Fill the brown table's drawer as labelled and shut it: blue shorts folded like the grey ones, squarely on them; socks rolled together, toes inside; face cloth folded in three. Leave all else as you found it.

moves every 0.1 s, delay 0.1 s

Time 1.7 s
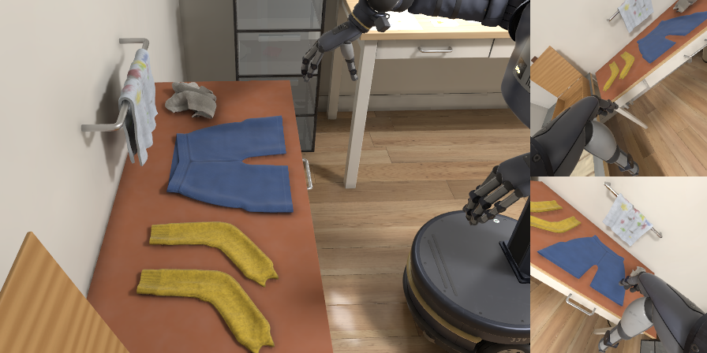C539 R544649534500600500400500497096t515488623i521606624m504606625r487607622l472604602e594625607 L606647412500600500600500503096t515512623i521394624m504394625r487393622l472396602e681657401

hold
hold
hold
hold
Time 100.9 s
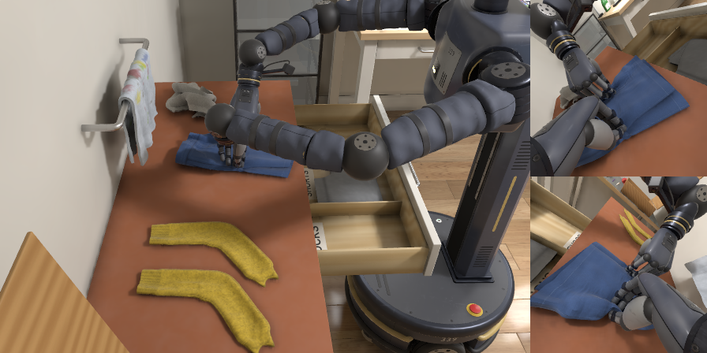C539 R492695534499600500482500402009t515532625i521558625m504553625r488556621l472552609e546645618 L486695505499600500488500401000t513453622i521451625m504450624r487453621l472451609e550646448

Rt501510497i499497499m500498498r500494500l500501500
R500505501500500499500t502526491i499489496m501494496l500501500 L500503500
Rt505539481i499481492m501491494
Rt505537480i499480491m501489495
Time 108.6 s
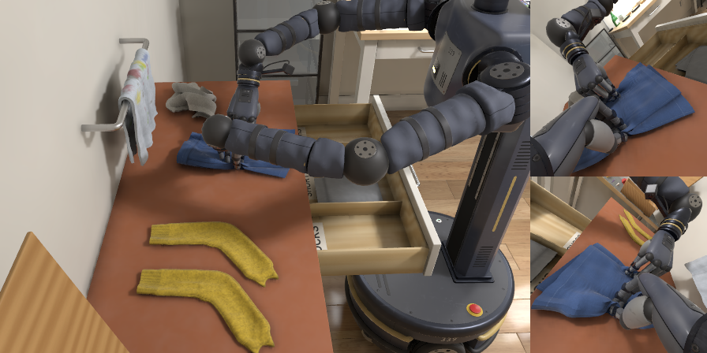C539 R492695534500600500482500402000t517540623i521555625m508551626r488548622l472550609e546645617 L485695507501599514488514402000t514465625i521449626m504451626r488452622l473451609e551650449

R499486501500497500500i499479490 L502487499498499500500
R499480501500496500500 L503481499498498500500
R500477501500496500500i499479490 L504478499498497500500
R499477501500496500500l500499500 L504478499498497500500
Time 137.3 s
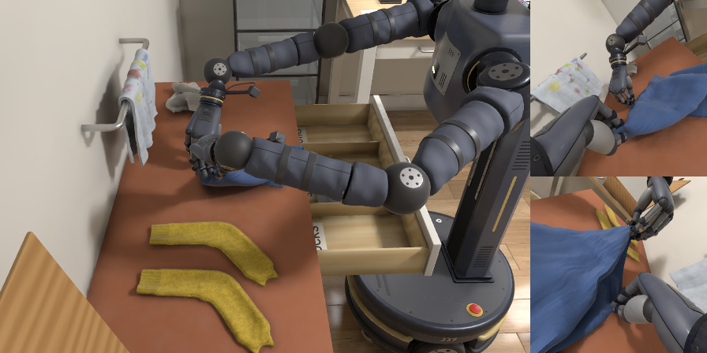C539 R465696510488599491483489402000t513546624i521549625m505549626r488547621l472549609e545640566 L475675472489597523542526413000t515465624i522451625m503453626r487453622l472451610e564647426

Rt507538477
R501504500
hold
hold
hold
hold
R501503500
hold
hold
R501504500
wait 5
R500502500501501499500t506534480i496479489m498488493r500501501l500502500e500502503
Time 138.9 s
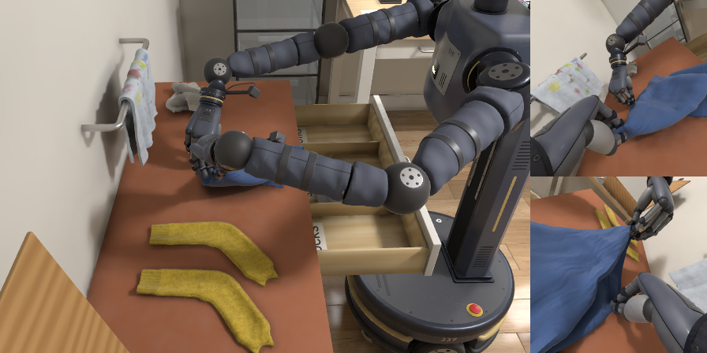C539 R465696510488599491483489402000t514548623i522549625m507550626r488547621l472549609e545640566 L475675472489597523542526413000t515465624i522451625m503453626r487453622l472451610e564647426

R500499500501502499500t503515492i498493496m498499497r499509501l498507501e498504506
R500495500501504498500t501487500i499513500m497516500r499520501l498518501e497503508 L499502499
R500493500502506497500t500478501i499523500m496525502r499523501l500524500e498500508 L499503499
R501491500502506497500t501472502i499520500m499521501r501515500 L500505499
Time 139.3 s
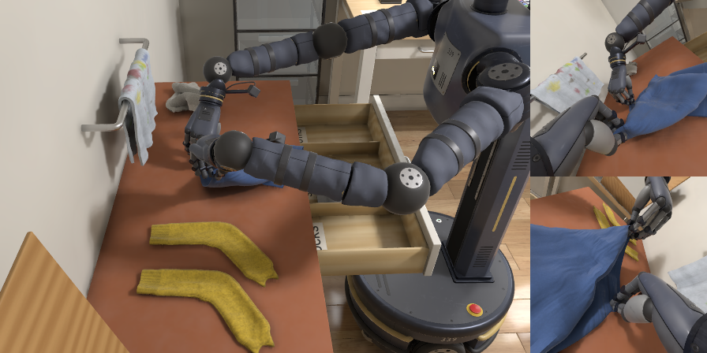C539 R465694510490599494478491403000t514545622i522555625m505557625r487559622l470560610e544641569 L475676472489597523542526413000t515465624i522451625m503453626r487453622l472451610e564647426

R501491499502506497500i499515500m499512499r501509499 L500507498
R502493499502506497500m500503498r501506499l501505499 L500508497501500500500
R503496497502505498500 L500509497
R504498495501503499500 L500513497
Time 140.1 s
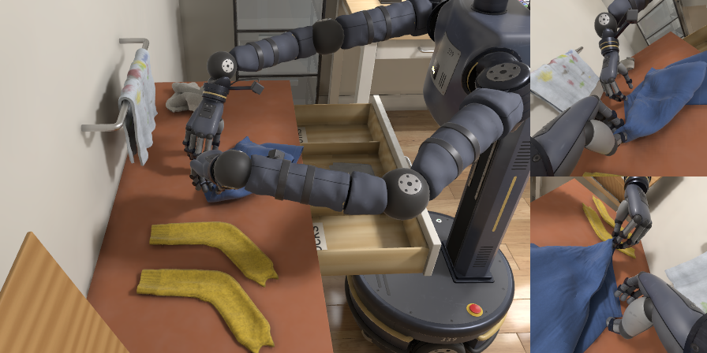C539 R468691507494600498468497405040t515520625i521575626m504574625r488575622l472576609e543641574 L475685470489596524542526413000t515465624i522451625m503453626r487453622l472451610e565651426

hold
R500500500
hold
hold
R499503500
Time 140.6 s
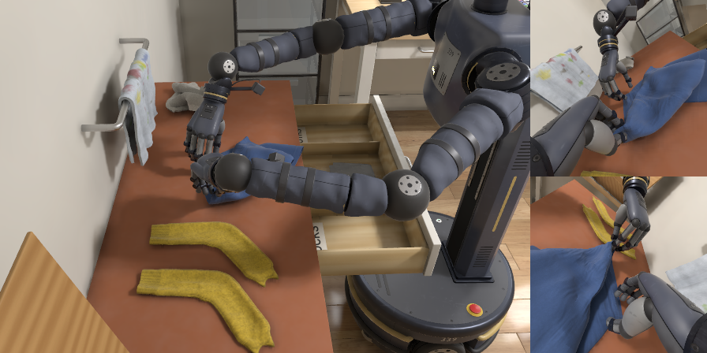C539 R468691507494600498468496405040t515520625i521575626m504574625r488575622l472576609e543641574 L475685470489596524542526413000t515465624i522451625m503453626r487453622l472451610e565652426

R498507501
R498509501500501499500
R499509500e502498493
R499505500
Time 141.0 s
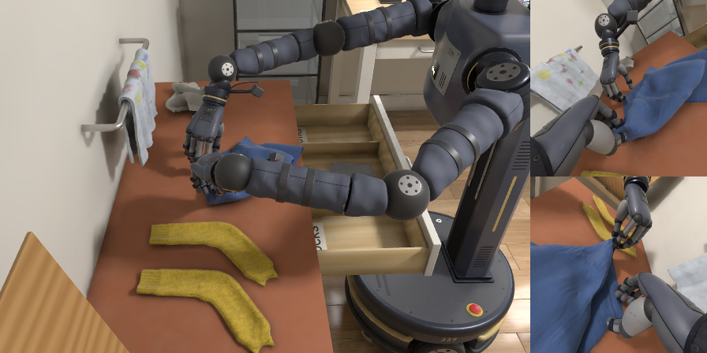C539 R468694507495600498467497406040t515520625i521575626m504574625r488575622l472576609e544641570 L475685470489596524542526413000t515465624i522451625m503453626r487453622l472451610e565652426

R499501501
L500500501
hold
hold
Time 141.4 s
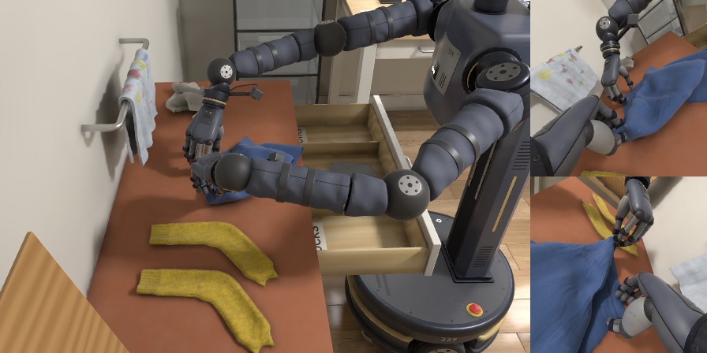C539 R468694507495600498467497406040t515520625i521575626m504574625r488575622l472576609e544640570 L475685470489596524542526413000t515465624i522451625m503453626r487453622l472451610e565652426

R500501500
R500503500
R500503500
R500503500
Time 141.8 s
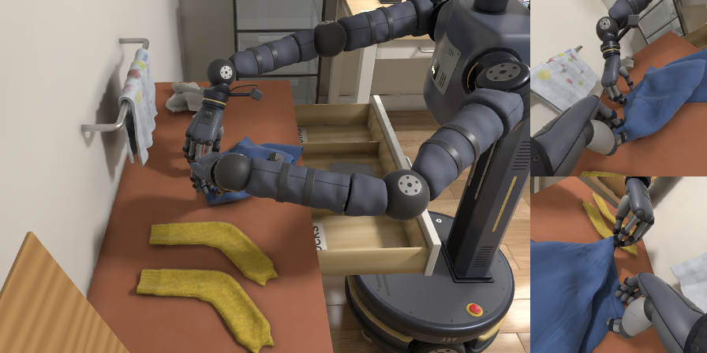C539 R468695507495600498467497406040t515520625i521575626m504574625r488575622l472576609e544641569 L475685470489596524542526413000t515465624i522451625m503453626r487453622l472451610e565652426

R500503500
Rt500499500
Ri500499500
hold
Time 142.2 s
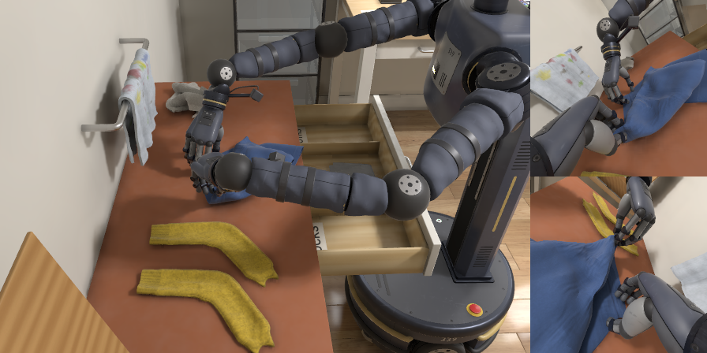C539 R468695507495600498467497406040t515519624i521575625m504574625r488575622l472576609e544641568 L475685470489596524542526413000t515465624i522451625m503453626r487453622l472451610e565652426

R500503501
hold
hold
Rt500504500i500495500m500496500r500495500l500495500
Rt500505500m500495500l500494500
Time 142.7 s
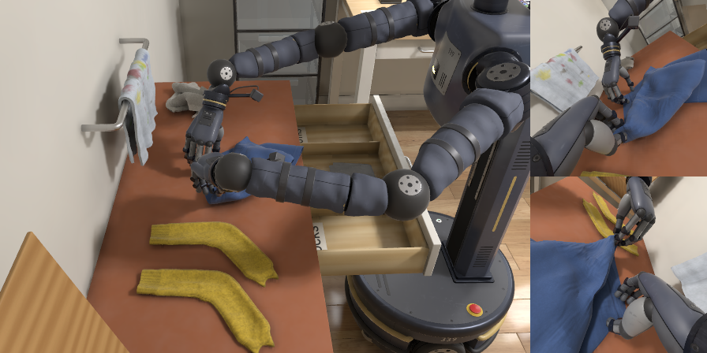C539 R468695507495600498467497406040t515519624i521574625m504574625r488575622l472576609e544641569 L475685470489596524542526413000t515465624i522451625m503453626r487453622l472451610e565652426

Ri500494500r500495500l500494500
Rt500505500i500494500m500495500r500495500l500495500
R500504500t500505500i500494500m500495500r500495500l500495500
Rt500505500i500494500m500495500r500495500l500495500
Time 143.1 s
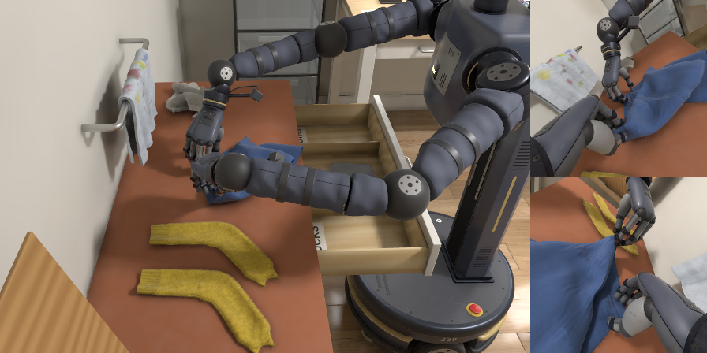C539 R468695507495600498467497406032t515522624i521569626m504569625r488569622l472570609e544641569 L475685470489596524542526413000t515465624i522451625m503453626r487453622l472451610e565652426

Rt500506500i500493500m500495500r500494500l501495500
Rt501506500i500493500m500495500r500495500l501495500
R499503501t501506500i500492499m500495500r500494500l500495500
Rt501506500i500492499m500495500r500494500l500496500
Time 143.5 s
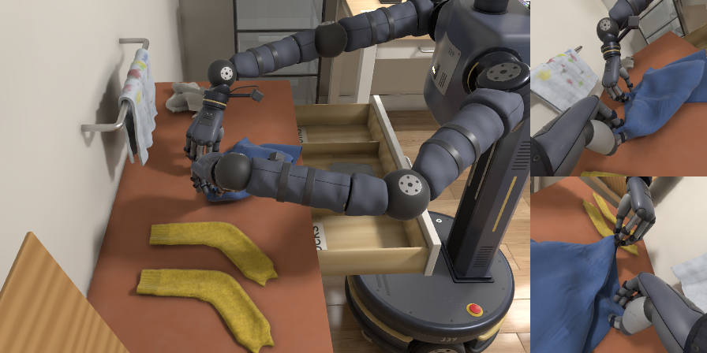C539 R468695507495600498467497406021t514527625i521562626m504563625r488562622l473564609e544641569 L475685470489596524542526413000t515465624i522451625m503453626r487453622l472451610e565652426

Rt500507500i500492499m500495500r500494500l500496500
R500504501t500507500m500495500r500494500l500496500
Rt500507500i500494500m500495500r500494500l500496500
Rt500508499i500494499m500495500r500494500l500496500
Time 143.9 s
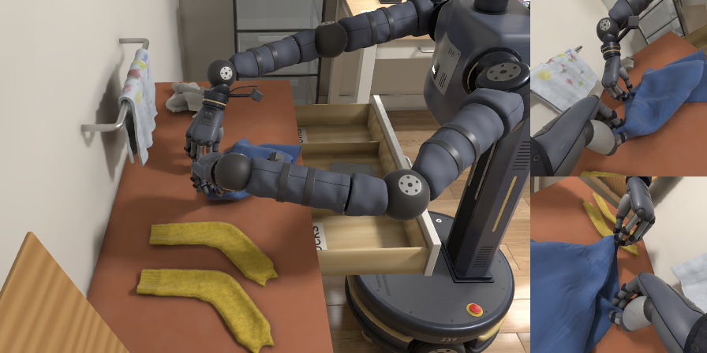C539 R468695507495600498467497406008t515533625i521554626m504556626r488554622l472558609e544641568 L475685470489596524542526413000t515465624i522451625m503453626r487453622l472451610e565652426

Rt500508499i500493499m500494500r500494499l500495500
Rt500506499i500494498m500494499l500495500
Rt500504499i500498499m500494499l500495500
R500504501t501513496i499494498m500496498l500496500
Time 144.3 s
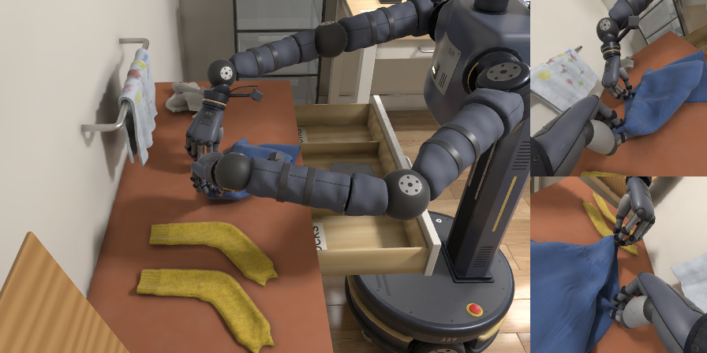C539 R468695507495600498467497406003t515534626i521552626m504552626r488548622l472553609e544641568 L475685470489596524542526413000t515465624i522451625m503453626r487453622l472451610e565652426

Rt503529489i498485494m500493496r500499500
Rt505542478i497477489m501489493
Rt506546475i498475488m501488493
R499503500i498475487
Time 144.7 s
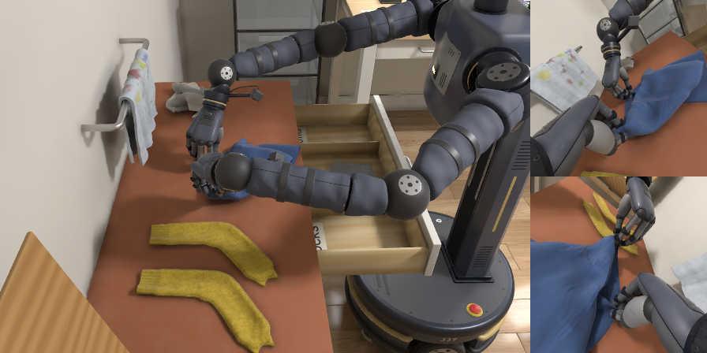C539 R468695507495600498467497406001t515536625i521552626m504552626r488547621l472549609e544641569 L475685470489596524542526413000t515465624i522451625m503453626r487453622l472451610e565652426

hold
R500504500t506546474i497474487m502487493
hold
hold
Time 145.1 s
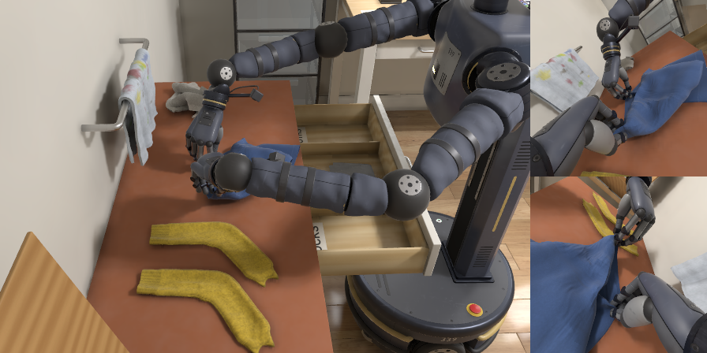C539 R468695507495600498467497406001t515536625i521552626m503552626r488547621l472549609e544641569 L475685470489596524542526413000t515465624i522451625m503453626r487453622l472451610e565652426

Rm501486493
hold
hold
hold
hold
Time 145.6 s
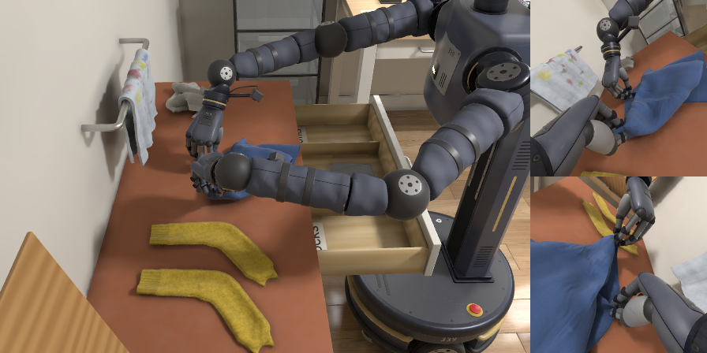C539 R467695507495600498467497406001t515536625i521552626m506552626r488547621l472549609e544641569 L475685470489596524542526413000t515465624i522451625m503453626r487453622l472451610e565652426

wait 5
R501499502 L500498501499500500500
R502493504499501500500 L500494502
R504483507498502500500 L500488505498500499500
R507473509497503499500 L501483507497500498500
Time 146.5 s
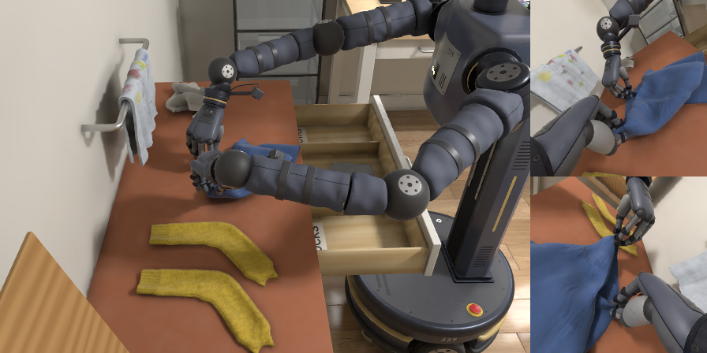C539 R468692508495600497466496406001t515536625i522552626m506552626r488547621l472549609e542641577 L475683471490597522542525413000t515465624i522451625m503453626r487453622l472451610e565650426

R509468510497504499500 L502480509496500498500
R510468510497504499500 L502479508496500499500
R510468510497503499500 L502478507496500499500
R511468509497503499500e498485525 L503477507497500499500
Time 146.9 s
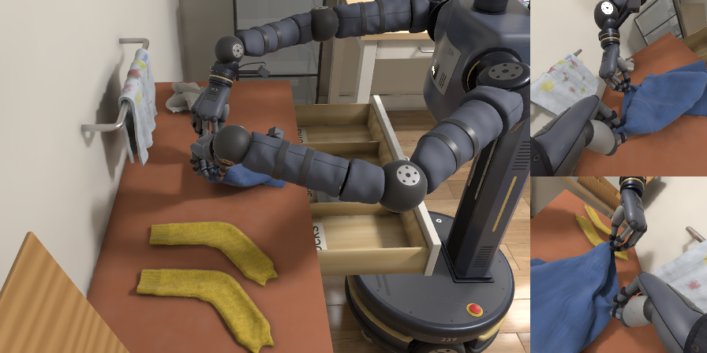C539 R472678512496600493460492409001t515536625i522552626m506552626r488547621l472549609e540637592 L476674474492598517543519412000t515465624i522451625m503453626r487453622l472451610e563645427

R511467508e501482523 L504475507
R512465508499501500500 L506471507e499485497
R513463507498501500500 L508468506500499500500
R514462507 L510466505
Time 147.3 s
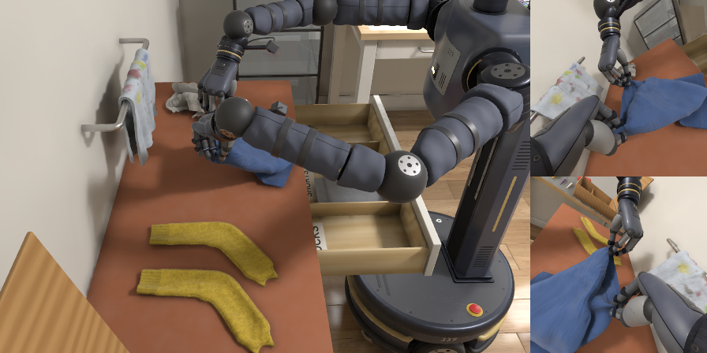C539 R477665515495599491458490410001t515536625i522552626m506552626r488547621l472549609e540631599 L478663477492599515543517411000t515465624i522451625m503453626r487453622l472451610e562641426

R515462507499501500500 L512465504500499500500
R514461507499501501500 L513463504
R515462507499500501500 L515463504500499499500
R517464506498500500500 L516464505
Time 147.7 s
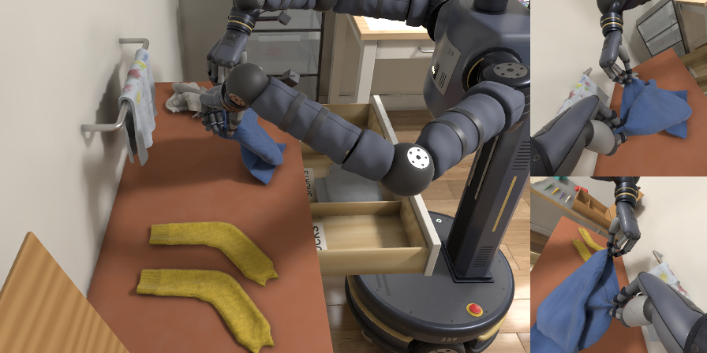C539 R484646519494599489457487410001t515536625i522552626m506552626r488547621l472549609e542622607 L484646479492599515545517412000t515465624i522451625m503453626r487453622l472451610e563634424

R518466506498501500500e505481513 L517466505500499500500
R518469506 L519469504e506486492
R519473506499501501500 L520473503500499500500e506487493
R520477506498501501500 L520476504e506490494
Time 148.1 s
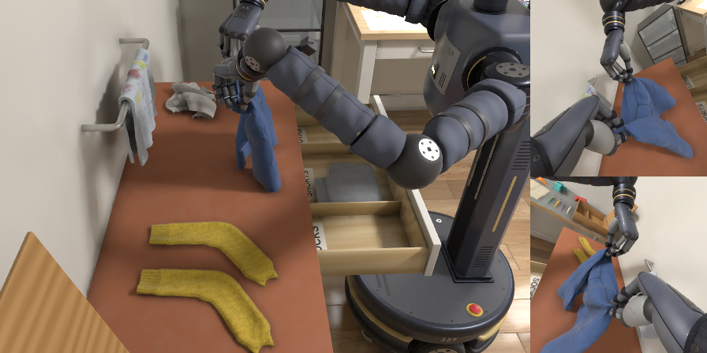C539 R492633521493599487456485411001t515537625i522552626m506552626r488547621l472549609e544615614 L492632481492599515546517413000t515465624i522451625m503453626r487453622l472451610e566628421

R520483506 L521482505500499500500e508493492
R522488506499501500500 L522487505
R525493506 L524493504501499499500
R528496506 L527496504
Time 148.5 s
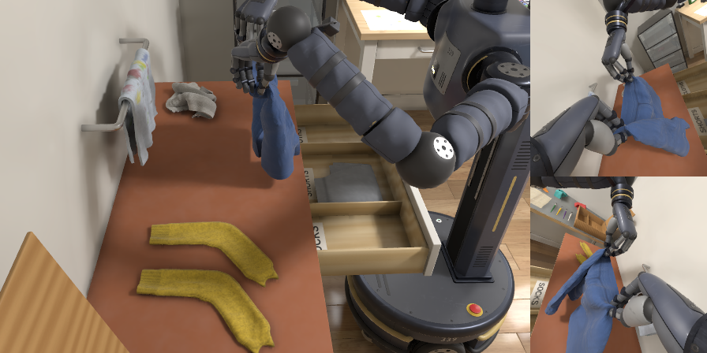C539 R501627524492598485455483412001t515537625i522552626m506552626r488547621l472549609e547612620 L502626483492598515547517413000t515465624i522451625m503453626r487453622l472451610e570626417

R532498506 L532498505
R536498506 L536498505
R539498506 L539498505
R539498505e510494516 L539498504500500500500
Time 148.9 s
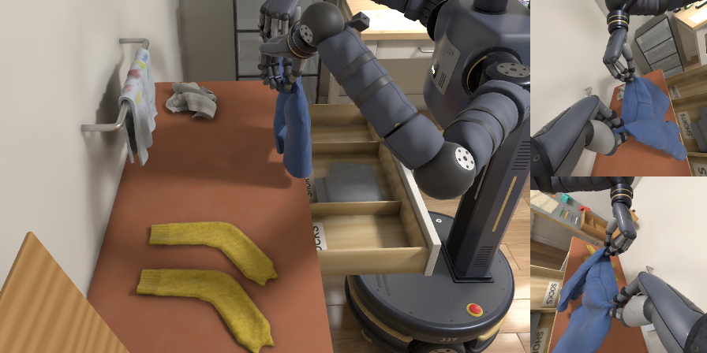C539 R514627527492598485455483412001t515537625i522552626m506552626r488547621l472549609e550612626 L514626485492598515547517414000t515465624i522451625m503453626r487453622l472451610e575627413

R536498504e510493515 L536499503
R532500503 L532500503
R527506503 L527506503
R523514502 L523513502e520500489
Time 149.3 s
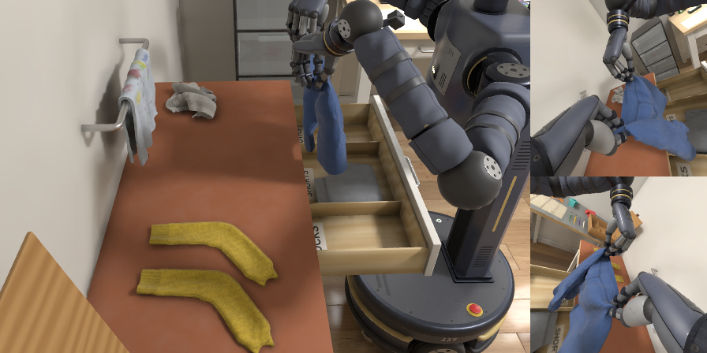C539 R529627528491598485455483412001t515537625i522552626m506552626r488547621l472549609e553609632 L530626487491598515547518414000t515465624i522451625m503453626r487453622l472451610e583627407

R519523501 L519523501e522504488
R516529501 L516529500
R511525501 L511525500
R506517501 L506516500
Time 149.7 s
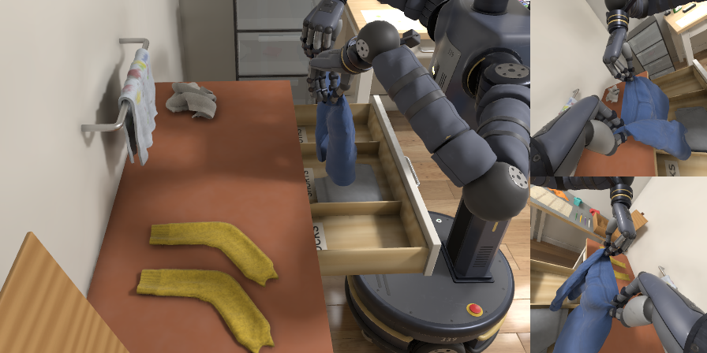C539 R537637529492599485455483412001t515537625i522552626m506552626r488547621l472549609e555613636 L538636487492598515547517414000t515465624i522451625m503453626r487453622l472451610e593629403

R503507500 L503508500
R501502500
hold
hold
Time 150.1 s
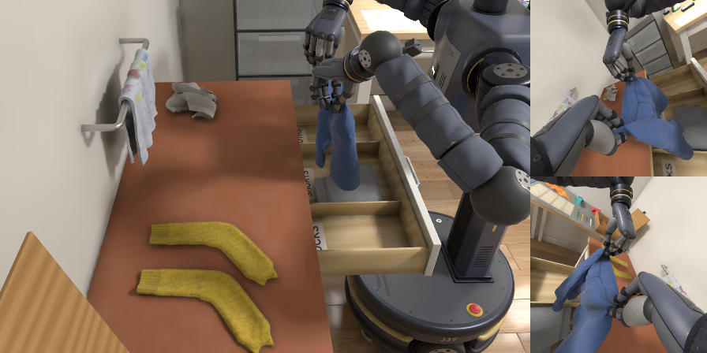C539 R538640529492599485455483412001t515537625i522552626m506552626r488547621l472549609e555615636 L539639487492598515547517414000t515465624i522451625m503453626r487453622l472451610e596630402

hold
hold
hold
hold
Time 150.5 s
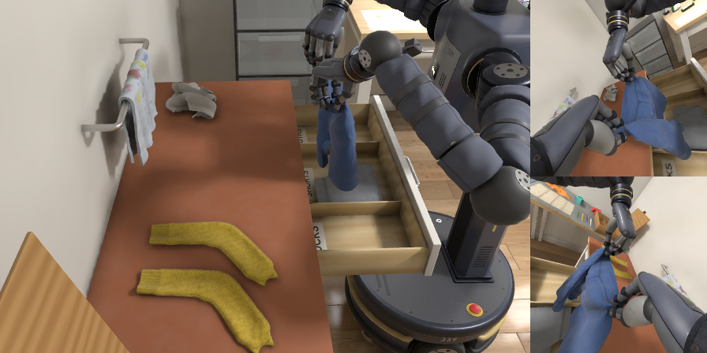C539 R538640529492599485455483412001t515537625i522552626m506552626r488547621l472549609e555615636 L539639487492598515547517414000t515465624i522451625m503453626r487453622l472451610e596630402

hold
hold
hold
hold
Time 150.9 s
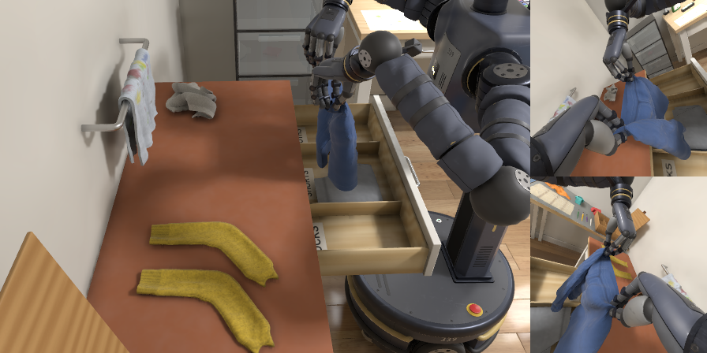C539 R538640529492599485455483412001t515537625i522552626m506552626r488547621l472549609e555615636 L539639487492598515547517414000t515465624i522451625m503453626r487453622l472451610e596630402

hold
hold
hold
hold
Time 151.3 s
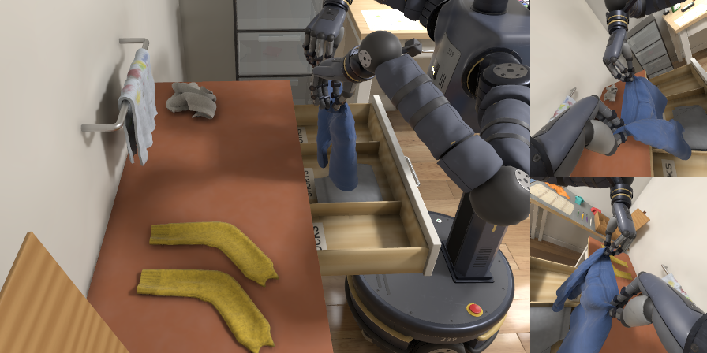C539 R538640529492599485455483412001t515537625i522552626m506552626r488547621l472549609e555615636 L539639487492598515547517414000t515465624i522451625m503453626r487453622l472451610e596630402

hold
hold
hold
hold
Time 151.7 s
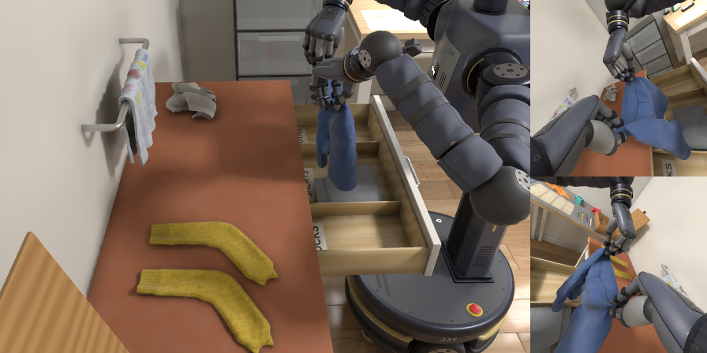C539 R538640529492599485455483412001t515537625i522552626m506552626r488547621l472549609e555615636 L539639487492598515547517414000t515465624i522451625m503453626r487453622l472451610e596630402

hold
hold
hold
hold
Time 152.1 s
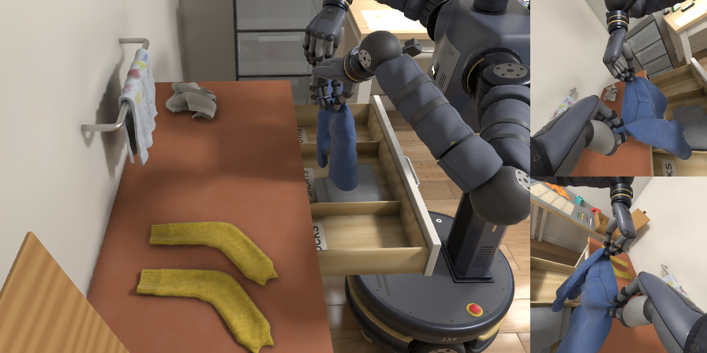C539 R538640529492599485455483412001t515537625i522552626m506552626r488547621l472549609e555615636 L539639487492598515547517414000t515465624i522451625m503453626r487453622l472451610e596630402

hold
hold
hold
hold
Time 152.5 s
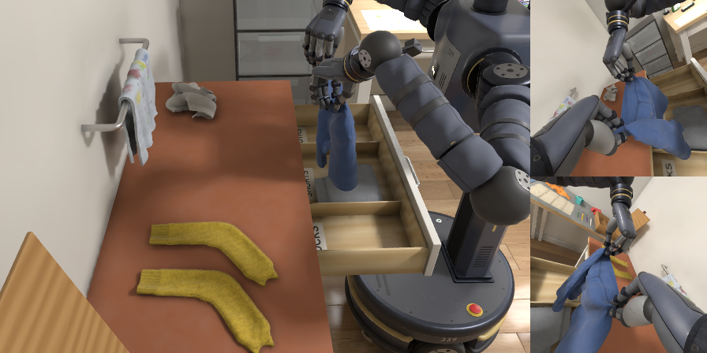C539 R538640529492599485455483412001t515537625i522552626m506552626r488547621l472549609e555615636 L539639487492598515547517414000t515465624i522451625m503453626r487453622l472451610e596630402

hold
hold
hold
hold
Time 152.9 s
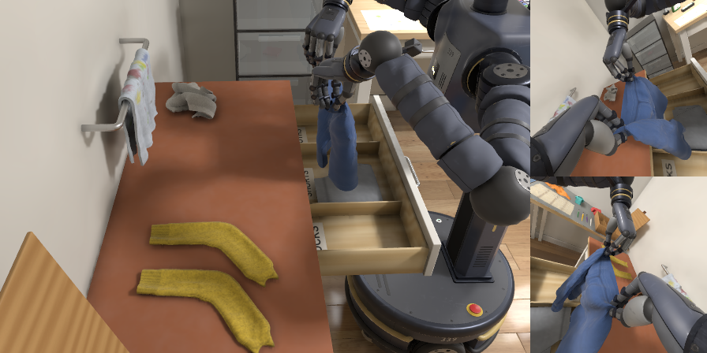C539 R538640529492599485455483412001t515537625i522552626m506552626r488547621l472549609e555615636 L539639487492598515547517414000t515465624i522451625m503453626r487453622l472451610e596630402

hold
hold
R500500500499500500500 L500500500501502500500
L500500500502504500500
R500500501499499501500 L500500499505507500500
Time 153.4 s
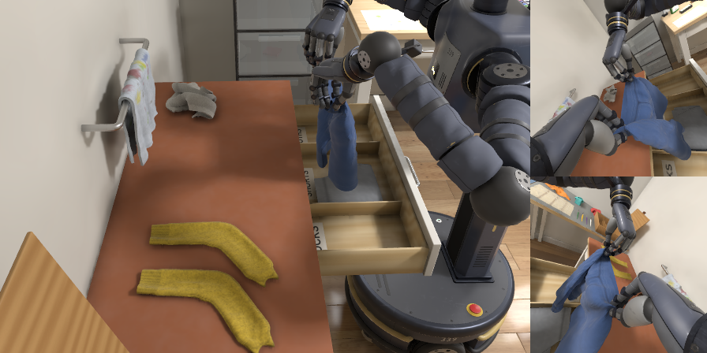C539 R538640529492598484455482412001t515537625i522552626m506552626r488547621l472549609e555615637 L539639487492598516545518413000t515465624i522451625m503453626r487453622l472451610e596630402

R500499501498498501500 L500500498507509501500
R501499500497498501500 L500501498508511501500
R501500500497498501500 L499501499508512501500
R500500501498498501500 L499501499508512500500
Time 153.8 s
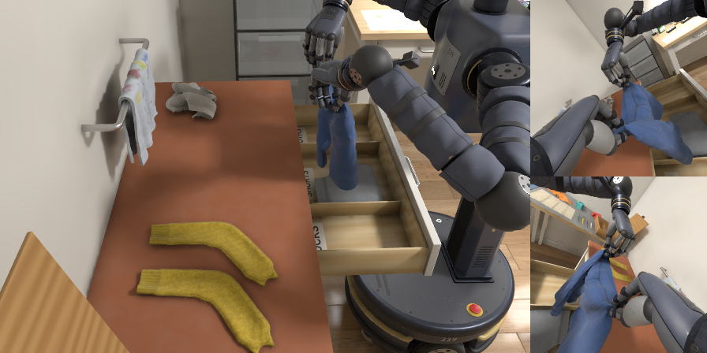C539 R538640529491598480458478412001t515537625i522552626m506552626r488547621l472549609e556617638 L539639487494596529530529409000t515465624i522451625m503453626r487453622l472451610e598633401

R500500501498498501500 L500501499508512500500
R500500500497498501500 L500501498508512501500
R500500500497498501500 L499501498509512501500
R500500501497497501500 L499501499509512500500
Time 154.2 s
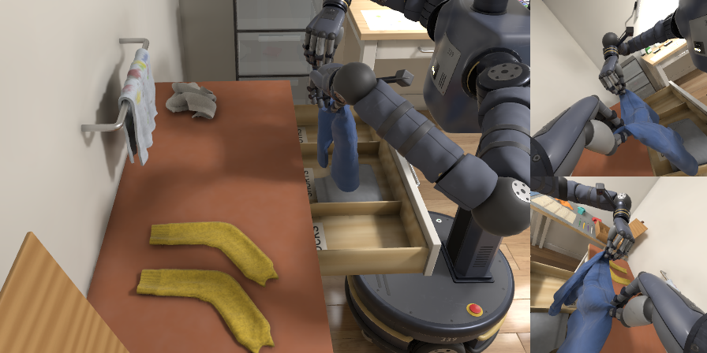C539 R538640529490597476461474412001t515537625i522552626m506552626r488547621l472549609e556619640 L539640487500591542513541410000t515465624i522451625m503453626r487453622l472451610e597637402

L499501499508512500500
R500500501498498501500 L499501499508512501500
R501500500497498501500 L500501499508512501500e491508505
R501500500497498501500 L500501499508513500500
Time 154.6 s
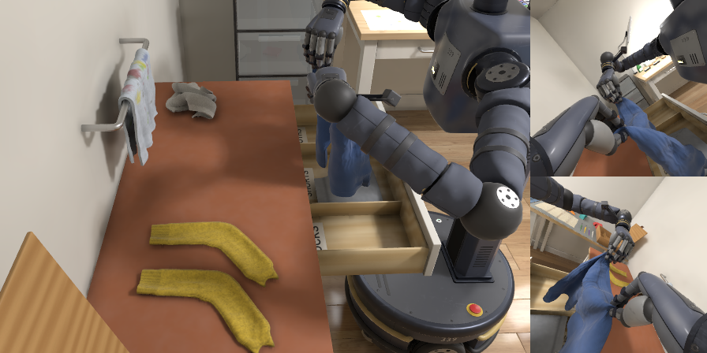C539 R538640529490596472465470411001t515537625i522552626m506553626r488547621l472549609e557621642 L539640487507585552496552415000t515464623i522451625m503453626r487453622l472451610e593641404

R500500500497498501500 L499501499508513500500
R499500501498498501500 L499501500508512501500i496524487
R500500501498498501500 L499501500507510501500
R501500500498498501500 L500501499505508500500
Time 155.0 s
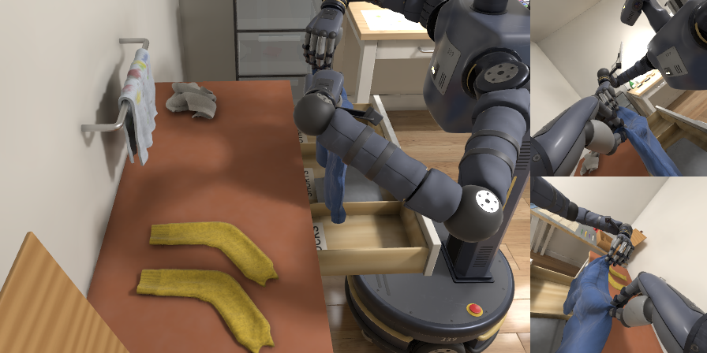C539 R538640529489595469467467411001t515537625i522552626m506553626r488547621l472549609e558623643 L538640487515579559482561423000t515463623i522451625m503453625r487453622l472451610e589644406

L500501499503505500500
L500500500
L500500500500501500500
hold
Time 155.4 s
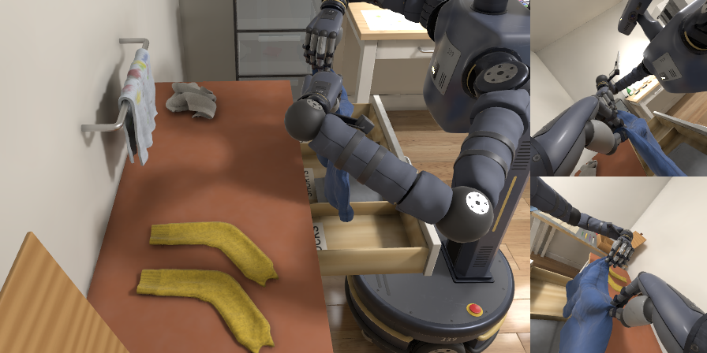C539 R538640529489594468469466411001t515537625i522552626m506553627r488547621l472549609e559624643 L538640487519577561477564427000t515463623i521451625m504453625r487453622l472451610e586647408

hold
hold
hold
hold
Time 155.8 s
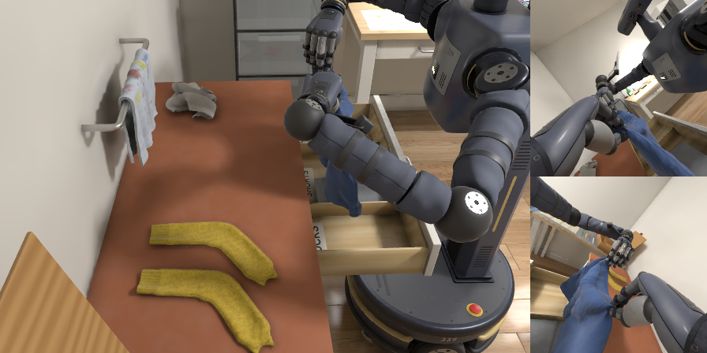C539 R538640529489594468469466411001t515537625i522552626m506553627r488547621l472549609e558624643 L538640487519577561477564427000t515463623i521451625m504453625r487453622l472451610e586647408

hold
hold
hold
hold
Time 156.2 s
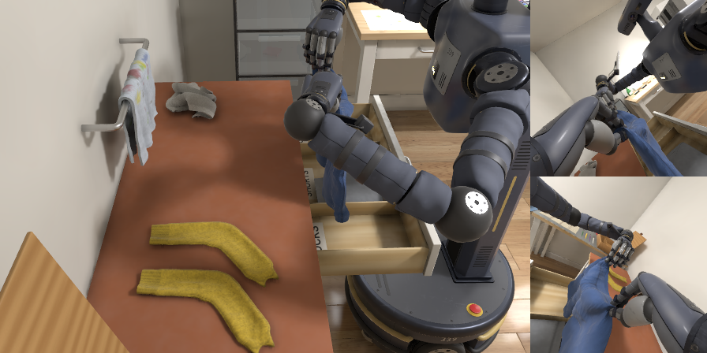C539 R538640529489594468469466411001t515537625i522552626m506553627r488547621l472549609e558624643 L538640487519577561477564427000t515463623i521451625m504453625r487453622l472451610e586647408

hold
hold
hold
hold
